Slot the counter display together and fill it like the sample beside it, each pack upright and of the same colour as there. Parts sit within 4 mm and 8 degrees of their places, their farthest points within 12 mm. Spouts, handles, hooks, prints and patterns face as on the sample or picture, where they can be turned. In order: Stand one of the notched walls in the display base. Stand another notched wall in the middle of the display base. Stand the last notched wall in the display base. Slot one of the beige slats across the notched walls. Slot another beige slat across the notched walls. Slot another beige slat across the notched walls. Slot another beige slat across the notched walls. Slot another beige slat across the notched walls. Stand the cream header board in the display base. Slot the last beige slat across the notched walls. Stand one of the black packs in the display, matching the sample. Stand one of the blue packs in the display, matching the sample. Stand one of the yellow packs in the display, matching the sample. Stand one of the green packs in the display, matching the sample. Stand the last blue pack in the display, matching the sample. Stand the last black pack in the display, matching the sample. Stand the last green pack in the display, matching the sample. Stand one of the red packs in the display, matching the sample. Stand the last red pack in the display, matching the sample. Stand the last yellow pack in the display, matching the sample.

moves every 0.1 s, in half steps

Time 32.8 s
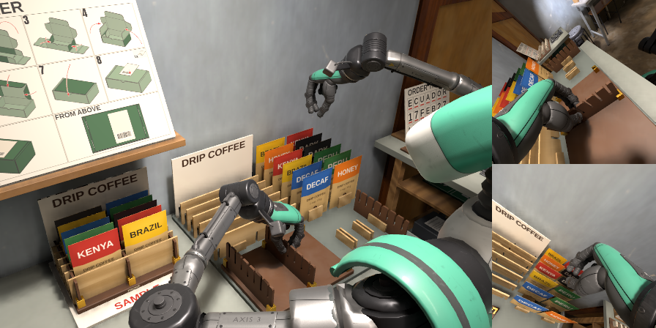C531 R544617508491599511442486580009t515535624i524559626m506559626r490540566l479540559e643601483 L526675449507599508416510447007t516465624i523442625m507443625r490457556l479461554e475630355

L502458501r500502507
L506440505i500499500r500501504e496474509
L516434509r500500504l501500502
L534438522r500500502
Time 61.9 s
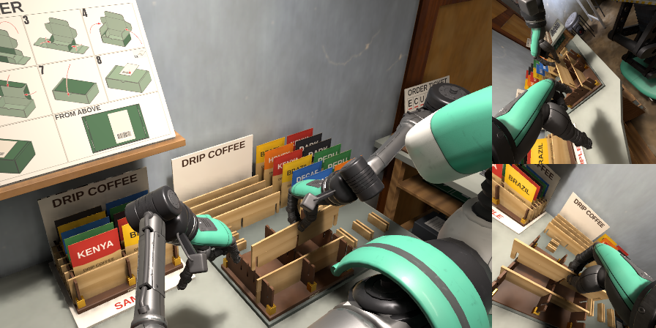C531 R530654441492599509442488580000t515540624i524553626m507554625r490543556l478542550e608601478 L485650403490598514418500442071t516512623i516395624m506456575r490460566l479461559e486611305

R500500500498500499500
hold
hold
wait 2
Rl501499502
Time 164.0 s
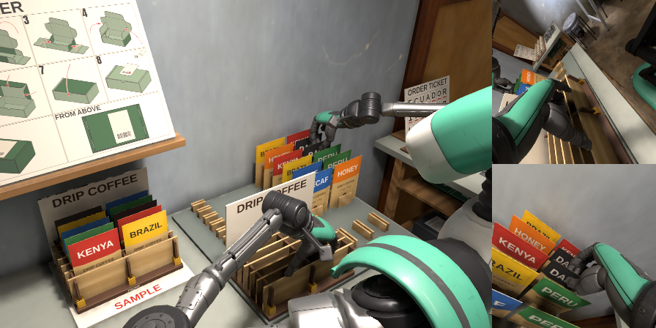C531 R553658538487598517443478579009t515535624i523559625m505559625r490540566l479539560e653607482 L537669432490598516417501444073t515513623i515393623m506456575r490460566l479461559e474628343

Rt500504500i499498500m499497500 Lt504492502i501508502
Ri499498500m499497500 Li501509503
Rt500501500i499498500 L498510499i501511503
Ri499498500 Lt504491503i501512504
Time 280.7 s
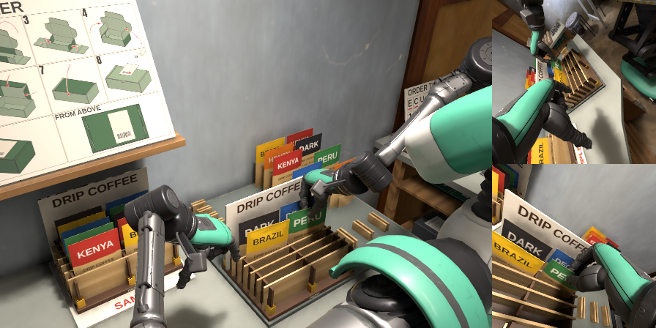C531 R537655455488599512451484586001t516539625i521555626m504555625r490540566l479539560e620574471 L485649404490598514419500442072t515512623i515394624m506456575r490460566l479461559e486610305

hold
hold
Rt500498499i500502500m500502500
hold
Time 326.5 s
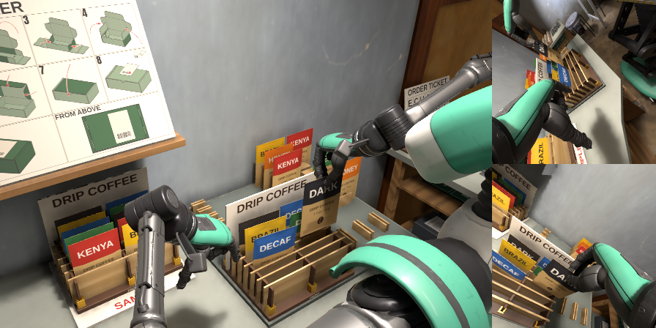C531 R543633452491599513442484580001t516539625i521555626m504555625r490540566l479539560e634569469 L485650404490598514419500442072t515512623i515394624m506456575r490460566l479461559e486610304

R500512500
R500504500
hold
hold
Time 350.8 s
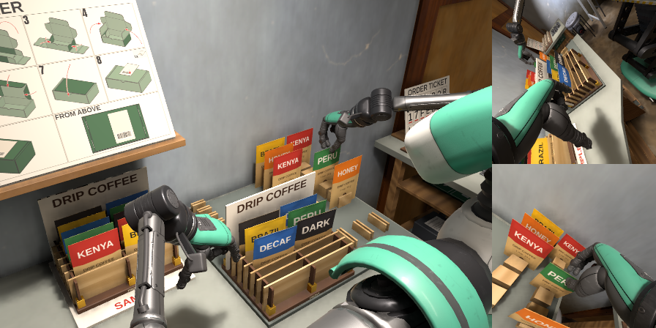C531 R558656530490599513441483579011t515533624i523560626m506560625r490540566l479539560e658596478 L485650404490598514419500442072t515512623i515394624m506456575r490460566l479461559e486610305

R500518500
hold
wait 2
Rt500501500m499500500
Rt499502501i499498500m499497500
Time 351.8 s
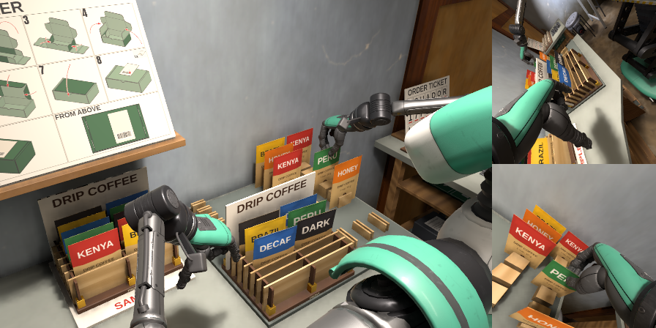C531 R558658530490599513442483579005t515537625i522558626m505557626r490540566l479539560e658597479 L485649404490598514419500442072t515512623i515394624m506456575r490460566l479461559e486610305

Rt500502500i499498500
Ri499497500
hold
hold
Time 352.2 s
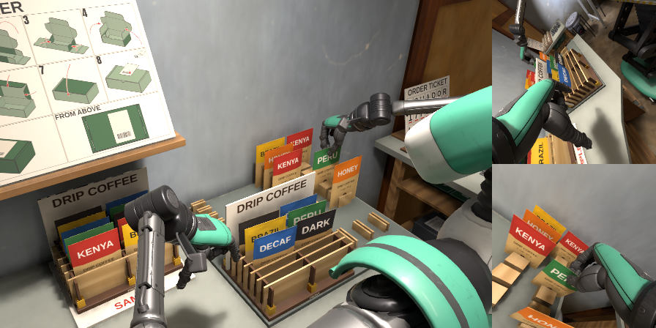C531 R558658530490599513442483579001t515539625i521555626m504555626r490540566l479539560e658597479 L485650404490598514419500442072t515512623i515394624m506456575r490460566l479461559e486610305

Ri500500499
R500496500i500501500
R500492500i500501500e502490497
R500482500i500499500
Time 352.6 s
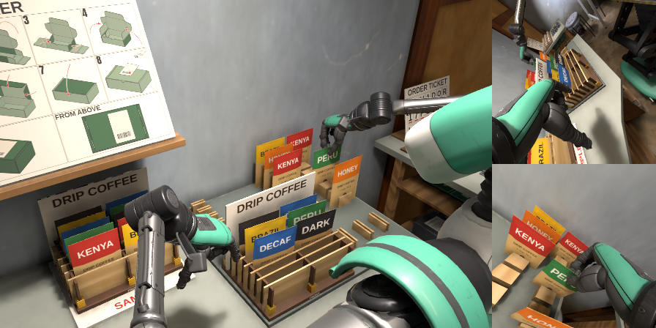C531 R558658530490599513442483579001t515539625i521555626m504555626r490540566l479539560e658596479 L485649404490598514419500442072t515512623i515394624m506456575r490460566l479461559e486610305

R501472498i500499500
R501460498
R500446500
R500432500
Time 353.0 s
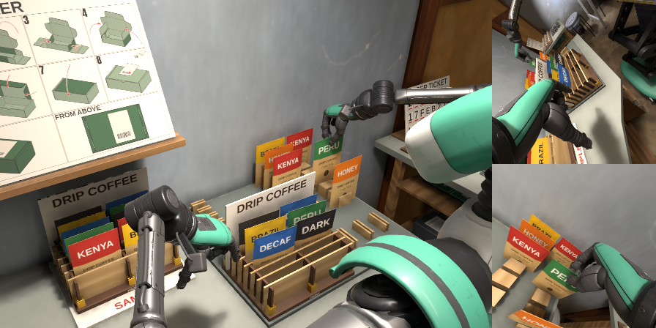C531 R558649530490599513442483579001t515539625i521554626m504555626r490540566l479539560e658594478 L485650404490598514419500442072t515512623i515394624m506456575r490460566l479461559e486610305

R500422497
R499414492
R493410485e498468489
R490414476e494464488
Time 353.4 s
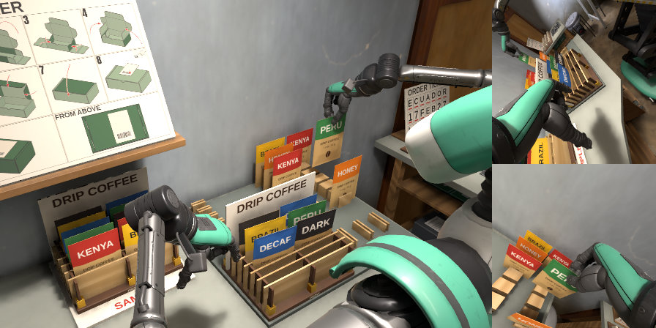C531 R558631529490599513442483579001t515539625i521554626m504555626r490540566l479539560e659589476 L485650404490598514419500442072t515512623i515394624m506456575r490460566l479461559e486610305

R486420465
R479430448
R475438435
R469448420
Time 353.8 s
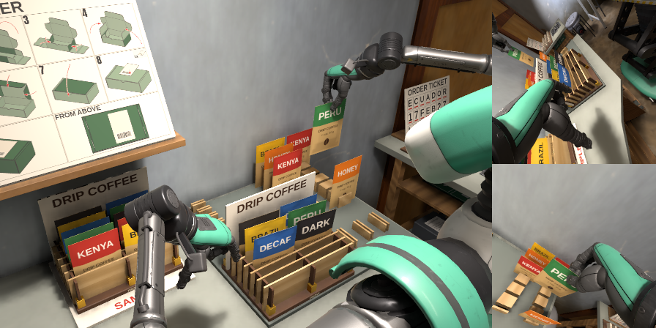C531 R554619519490599513442483579001t515539625i521554626m504555626r490540566l479539560e657583474 L485649404490598514419500442072t515512623i515394624m506456575r490460566l479461559e486610305

R466454411
R463460401e475458484
R461464397
R459466396
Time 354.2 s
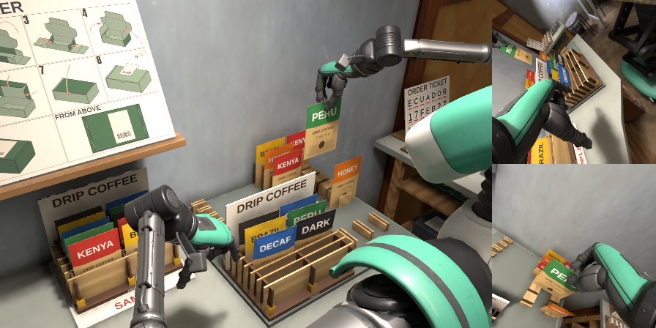C531 R546609497490599514442483579001t515539625i521554626m504555626r490540566l479539560e652575471 L485649404490598514419500442072t515512623i515394624m506456575r490460566l479461559e486610305

R460468395
R460470395
R460470395e454456472
R460468395e450454466
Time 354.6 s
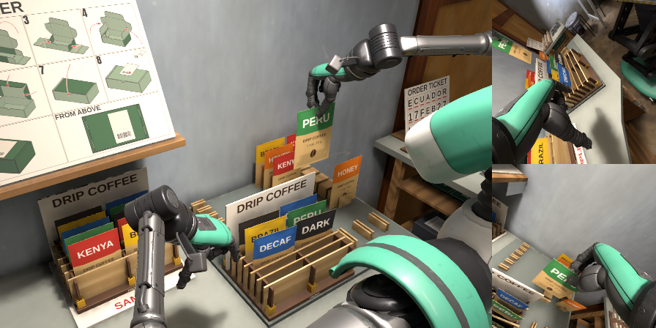C531 R538603476490599514442483579001t515539625i521554626m504555626r490540566l479539560e643567467 L485650404490598514419500442072t515512623i515394624m506456575r490460566l479461559e486610305

R460468395e447460467
R460468395e438474477
R461472397e436478476
R461478400
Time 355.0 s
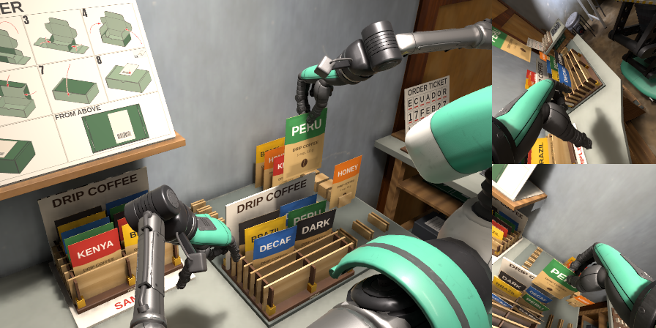C531 R530597455490599514442483580001t515539625i521554626m504555626r490540566l479539560e631560461 L485649404490598514419500442072t515512623i515394624m506456575r490460566l479461559e486610304

R464486403
R469498410
R470514422e442500481
R477536436498498499500e447510491
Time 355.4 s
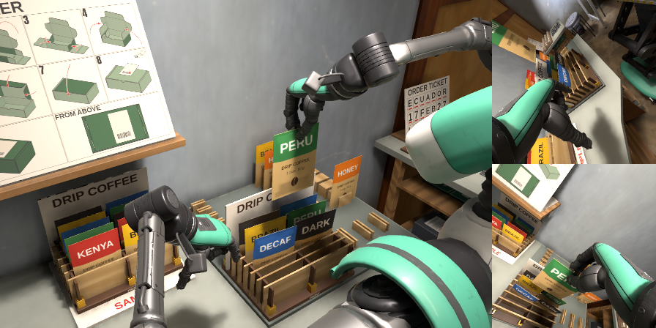C531 R523598437490599514442483579001t515539625i521554626m504555626r490540566l479539560e619556454 L485650403490598514419500442072t515512623i515394624m506456575r490460566l479461559e486610305

R481556451
R486574468
R492588477
R497592488
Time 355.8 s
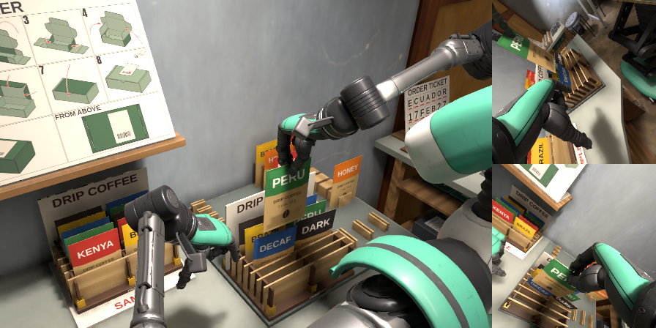C531 R521612431491599513441484579001t515539625i521554626m504555626r490540566l479539560e611559453 L485649404490598514419500442072t515512623i515394624m506456575r490460566l479461559e486610305

R496592495
R498582499
R500570500
R500552500
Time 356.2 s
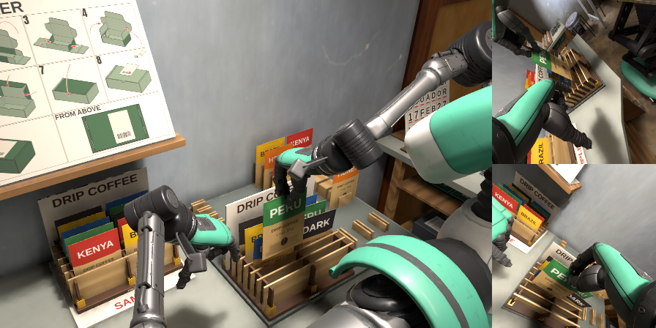C531 R521630430491599513441484579001t515539625i521554626m504555626r490540566l479539560e606563455 L485650404490598514419500442072t515512623i515394624m506456575r490460566l479461559e486610305

R501538498
R500520500e494500495
R502512501
hold
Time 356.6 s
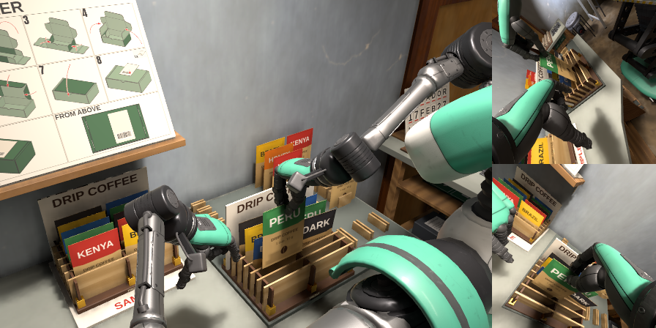C531 R521634430491599513441484579001t515539625i521554626m504555626r490540566l479539560e605563454 L485649404490598514419500442072t515512623i515394624m506456575r490460566l479461559e486610304

hold
hold
hold
hold
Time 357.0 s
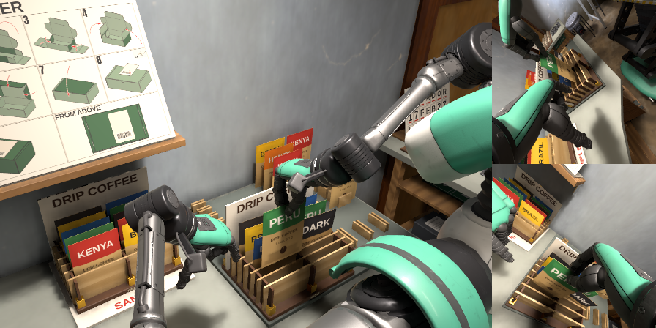C531 R521634430491599513441484579001t515539625i521554626m504555626r490540566l479539560e604563454 L485650404490598514419500442072t515512623i515394624m506456575r490460566l479461559e486610304

hold
hold
hold
hold
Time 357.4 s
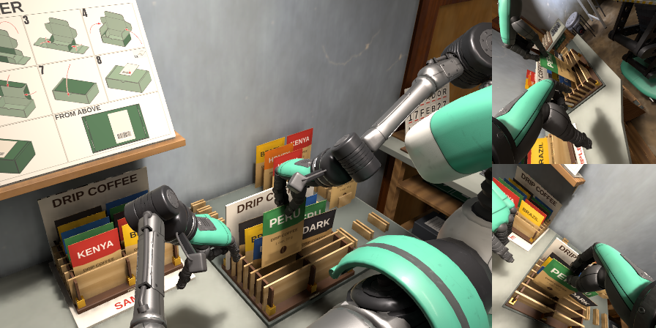C531 R521634430491599513441484579001t515539625i521554626m504555626r490540566l479539560e604563454 L485650404490598514419500442072t515512623i515394624m506456575r490460566l479461559e486610305

hold
hold
hold
hold
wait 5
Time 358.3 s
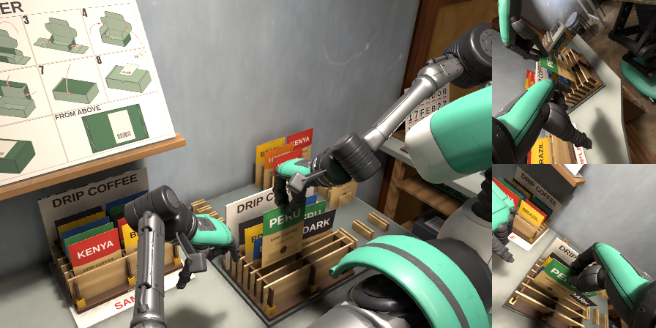C531 R521634430491599513441484579001t515539625i521554626m504555626r490540566l479539560e605563454 L485650404490598514419500442072t515512623i515394624m506456575r490460566l479461559e486610305

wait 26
R500500500
R500502500
R500504500499500502500
R500508500
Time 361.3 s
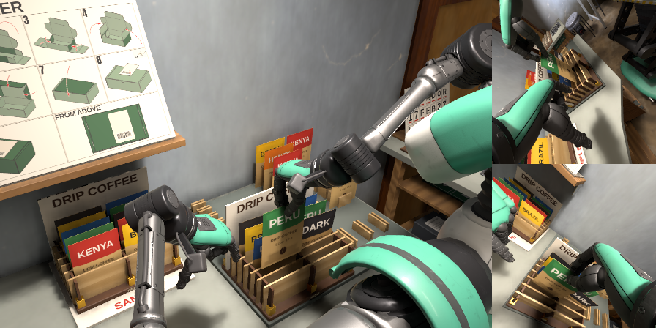C531 R521635430490599512441484579001t515539625i521554626m504555626r490540566l479539560e604564454 L485650404490598514419500442072t515512623i515394624m506456575r490460566l479461559e486610305

R499510502
R499510502500502503500
R499512502
R500512500
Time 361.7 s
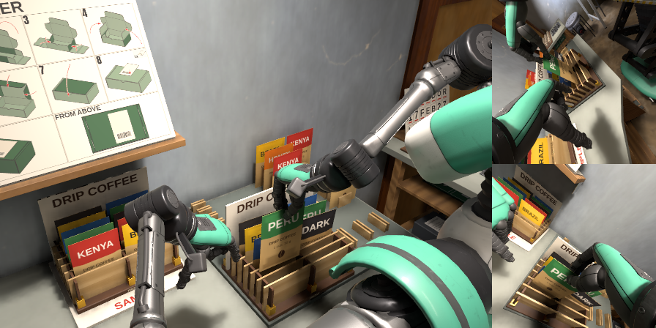C531 R521637430489599512442484580001t515539625i521554626m504555626r490540566l479539560e604564455 L485650404490598514419500442072t515512623i515394624m506456575r490460566l479461559e486610305

R500510500
R500508500
R500506500
hold
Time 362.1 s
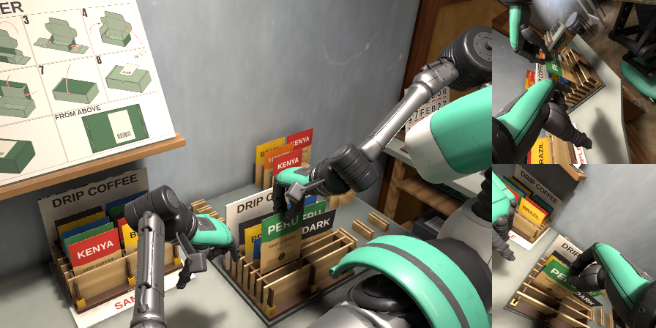C531 R520639430489599512442484580001t515539625i521554626m504555626r490540566l479539560e603565455 L485650404490598514419500442072t515512623i515394624m506456575r490460566l479461559e486610305

hold
R500500500
hold
hold
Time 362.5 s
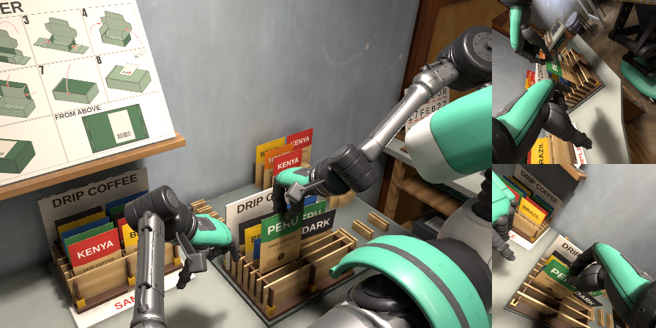C531 R520639430489599512442484580001t515539625i521554626m504555626r490540566l479539560e603565455 L485649404490598514419500442072t515512623i515394624m506456575r490460566l479461559e486610305

hold
hold
hold
hold
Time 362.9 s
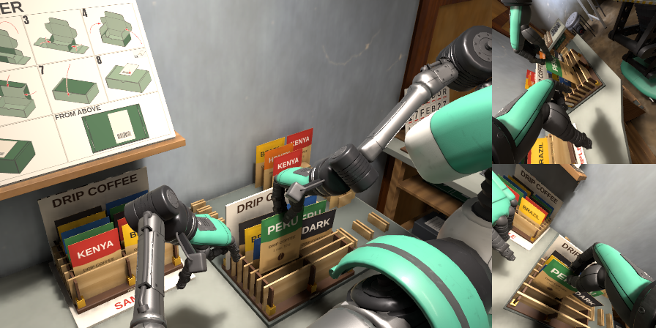C531 R520639430489599512442484580001t515539625i521554626m504555626r490540566l479539560e603565455 L485650404490598514419500442072t515512623i515394624m506456575r490460566l479461559e486610305

hold
hold
hold
hold
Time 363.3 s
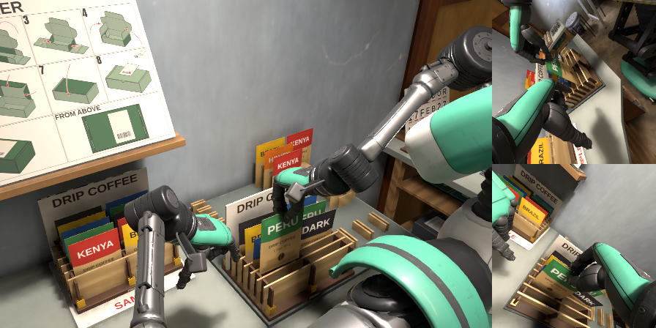C531 R520639430489599512442484580001t515539625i521554626m504555626r490540566l479539560e603565455 L485650404490598514419500442072t515512623i515394624m506456575r490460566l479461559e486610305

hold
hold
hold
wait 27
R501516498499504502500
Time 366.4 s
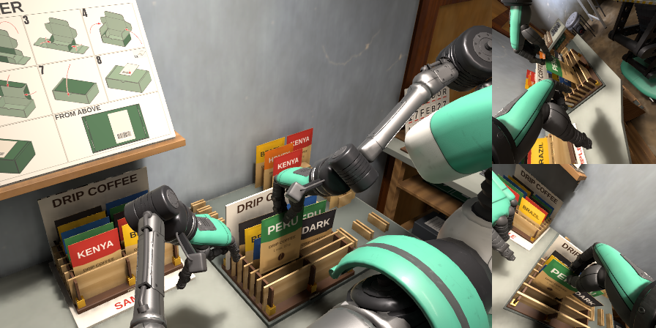C531 R520639430489599512442484580001t515539625i521554626m504555626r490540566l479539560e603565455 L485649404490598514419500442072t515512623i515394624m506456575r490460566l479461559e486610305

R501534498499510502500
R500546497500514500500
R500546497500514500500
R500540497
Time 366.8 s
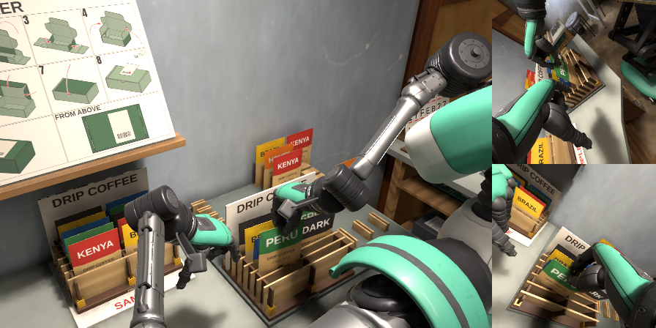C531 R520647430490599513449484584001t515539625i521554626m504555626r490540566l479539560e597567453 L485650404490598514419500442072t515512623i515394624m506456575r490460566l479461559e486610305

R501530498
R500520500
R500516500
R500516500
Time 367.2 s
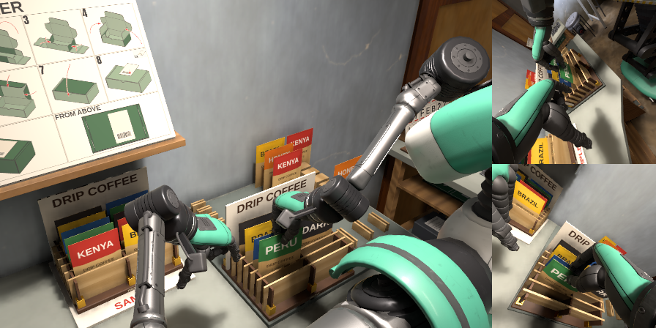C531 R520653430490599513450484585001t515539625i521554626m504555626r490540566l479539560e595569453 L485649404490598514419500442072t515512623i515394624m506456575r490460566l479461559e486610305

R500514500e493514507
R500508500e494514508
hold
hold
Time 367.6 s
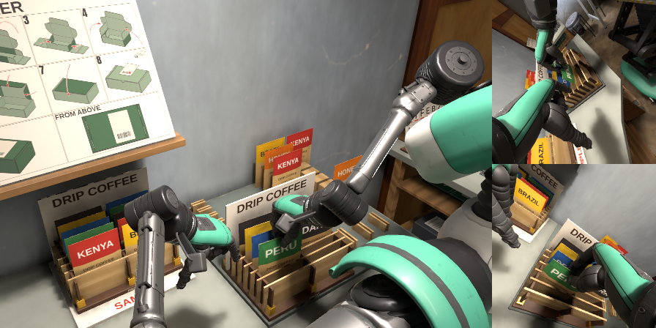C531 R520655430490599512449484585001t515539625i521554626m504555626r490540566l479539560e594571454 L485650404490598514419500442072t515512623i515394624m506456575r490460566l479461559e486610304

hold
Rt500498500i500502501m500502500
Rt500498499i500502500
Ri500502500
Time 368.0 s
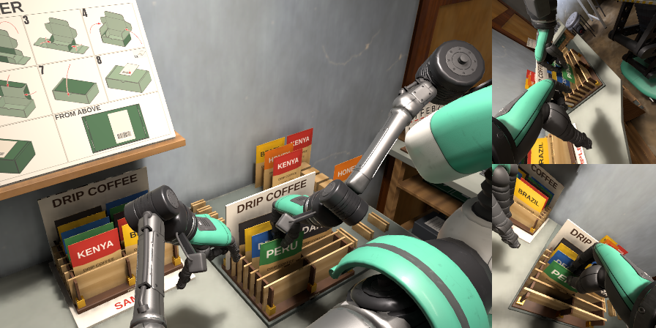C531 R520655430490599513449484585004t515538624i521556626m504556625r490540566l479539560e594571454 L485650404490598514419500442072t515512623i515394624m506456575r490460566l479461559e486610304

Rt500496500i500502500
hold
hold
Rt500499500
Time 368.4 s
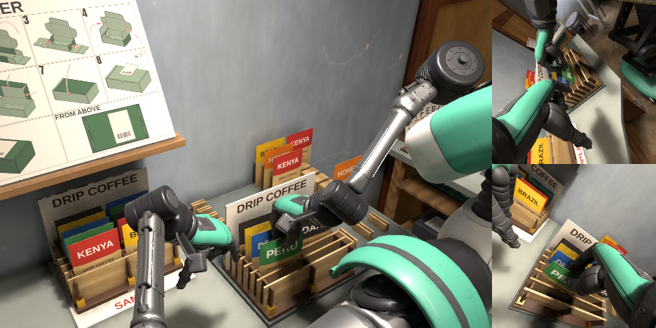C531 R520655430490599513449484585008t515534625i521558626m504557626r490540566l479539560e594571454 L485650404490598514419500442072t515512623i515394624m506456575r490460566l479461559e486610305

Ri500501500
hold
hold
R501492498i500499500
R500482500
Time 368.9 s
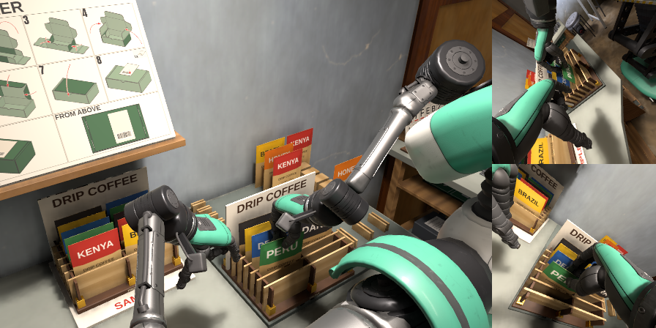C531 R520654429490599512449484585008t515534624i521558626m504557626r490540566l479539560e594571454 L485650404490598514419500442072t515512623i515394624m506456575r490460566l479461559e486610305

R502468501
R502456504i500501500
R503444512
R504438525
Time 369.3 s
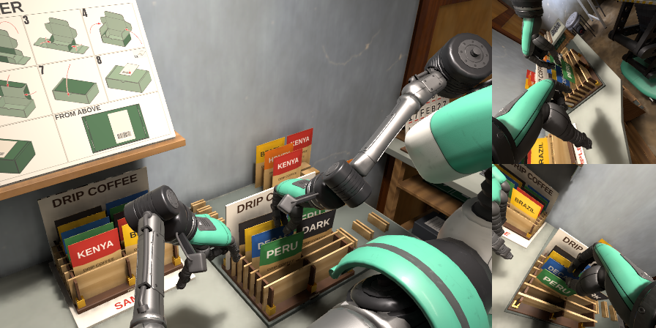C531 R521644431490599513449484585008t515534624i521558626m504557626r490540566l479539560e598568455 L485650403490598514419500442072t515512623i515394624m506456575r490460566l479461559e486610305

R506442546i500499500
R508454570500498497500
R510472591
R511486604500496500500i500501500
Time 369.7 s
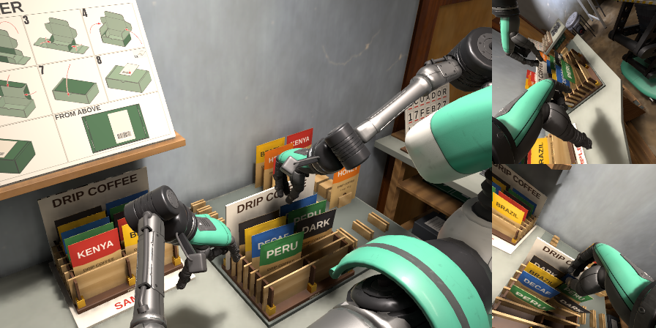C531 R522636446491599512448485584008t515534624i521557626m504557626r490540566l479539560e609567461 L485649403490598514419500442072t515512623i515394624m506456575r490460566l479461559e486610304

R512494610
R513496611503498500500
R513494608503498500500i500500499
R513494608e551516525
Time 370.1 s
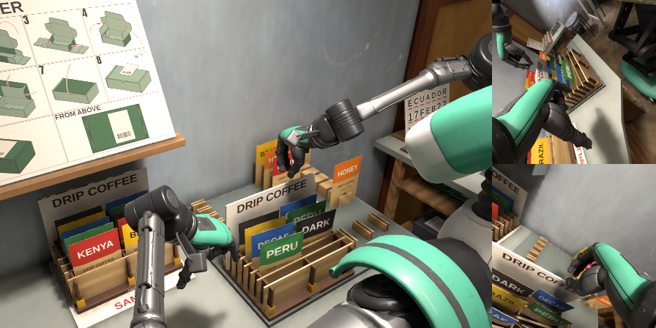C531 R524635469490599513446484583008t515534624i521558626m504557626r490540566l479539560e621572469 L485649404490598514419500442072t515512623i515394624m506456575r490460566l479461559e486610304

R513496608500496500500i500498499
R513496611i500499500
R513496611
R513496608502498501500
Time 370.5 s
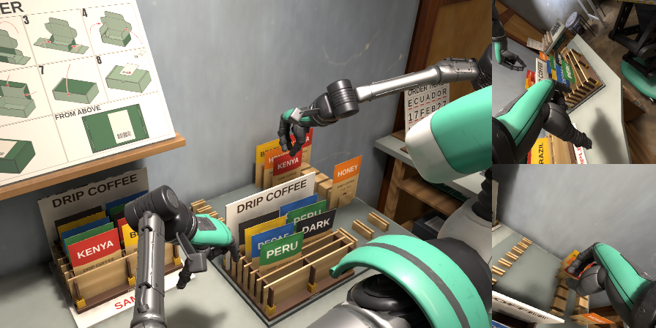C531 R526635489490599512445484582008t515534624i521557625m504557626r490540566l479539560e629576474 L485649404490598514419500442072t515512623i515394624m506456575r490460566l479461559e486610304

R513496608503496500500
R513498608
R512510605502498501500
R513528598502498501500e503526512
